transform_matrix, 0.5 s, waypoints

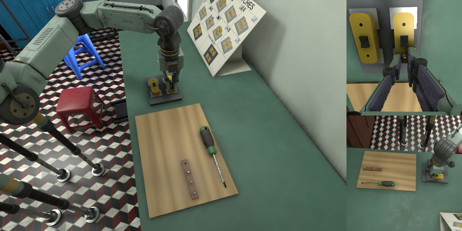R 690 154 56, 0 0 -100, 99 10 0, 11. Camera 650 -358 552, 5 58 -81, 99 -11 -2
matrix: -0.103 0.995 0.001 0.690 0.995 0.103 0.004 0.154 0.004 0.001 -1.000 0.056; gripper: 0.011

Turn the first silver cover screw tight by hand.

matrix: 0.601 0.799 0.002 0.686 0.799 -0.601 0.000 0.155 0.001 0.001 -1.000 0.056; gripper: 0.000
